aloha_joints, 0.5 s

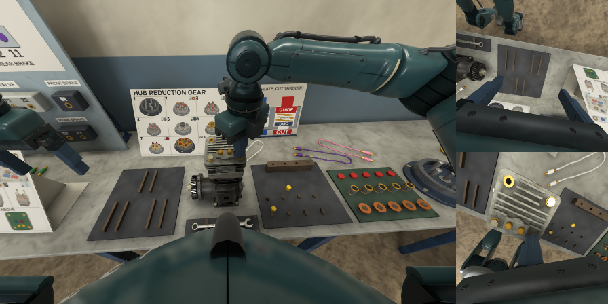R joints 102 22 -87 108 103 -94 -135, 375 -31 1048, 0 0 -100, 66 -75 0, 0. L joints 94 86 -68 127 107 -110 44, 300 356 1080, 0 0 -100, 0 100 0, 110. Torso joints 393. Base. Head 0 46. Camera 109 0 1322, 70 0 -72, 0 -100 0
[1.636, 1.509, -1.180, 2.225, 1.866, -1.925, 0.770, 1.00, 1.787, 0.387, -1.520, 1.884, 1.801, -1.636, -2.353, 0.00, 0.393, 0.000, 0.000, 0.000, -0.002, 0.800]

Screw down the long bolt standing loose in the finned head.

[1.634, 1.508, -1.182, 2.223, 1.863, -1.923, 0.769, 1.00, 1.861, 0.389, -1.618, 1.883, 1.851, -1.551, -1.265, 0.00, 0.393, 0.000, 0.000, 0.000, -0.003, 0.798]
